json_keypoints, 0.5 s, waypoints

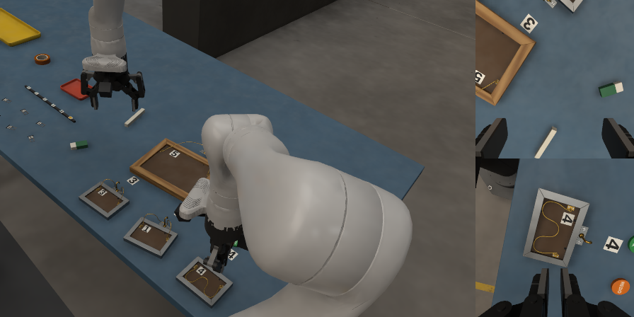R 392 -147 103, 0 0 -100, 93 37 -1, 11. L 479 325 164, 0 0 -100, -74 68 0, 85. Camera 22 -445 807, 58 46 -67, 69 -72 11
{"right": {"points": [392.3, -146.4, 223.2, 377.2, -152.6, 103.3, 406.2, -140.9, 103.1]}, "left": {"points": [479.3, 324.6, 283.9, 440.3, 360.1, 163.9, 518.0, 288.9, 163.9]}}

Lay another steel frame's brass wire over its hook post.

{"right": {"points": [384.0, -127.6, 196.1, 367.9, -129.5, 76.2, 398.9, -126.4, 76.0]}, "left": {"points": [479.5, 324.2, 283.7, 440.5, 359.8, 163.8, 518.2, 288.5, 163.7]}}
